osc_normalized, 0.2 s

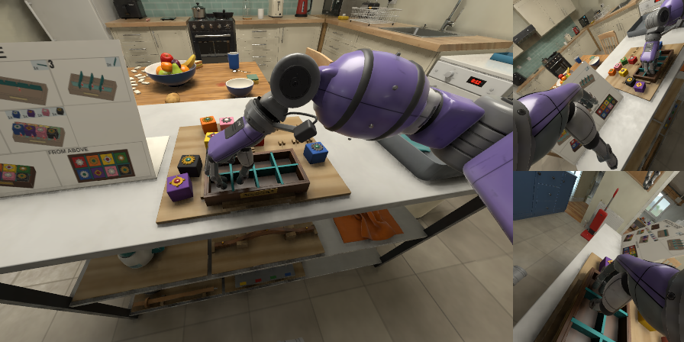R 453 -2 50, 1 4 -100, 0 100 4, 20, tips 15 30 124, 24 65 126, 6 64 125, -10 39 65. L 363 363 274, 0 -1 -100, -91 42 0, 96, tips 15 12 123, 21 -106 124, 4 -106 125, -13 -107 122. Base. Head -10 46. Camera 206 -14 331, 68 -12 -72, -17 -99 0

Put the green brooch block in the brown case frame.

[0.000, -0.001, 0.080, 0.000, 0.000, 0.000, 0.58, 0.000, 0.000, 0.000, 0.000, 0.000, 0.000, 0.000, 0.000, 0.000, 0.000, 0.006, 0.007, 0.000, 0.000, 0.000, 0.000, 0.000, 0.000, -1.00, 0.000, 0.000, 0.000, 0.000, 0.000, 0.000, 0.000, 0.000, 0.000, 0.000, 0.000, 0.000, 0.000, 0.000, 0.000, 0.000, 0.000]
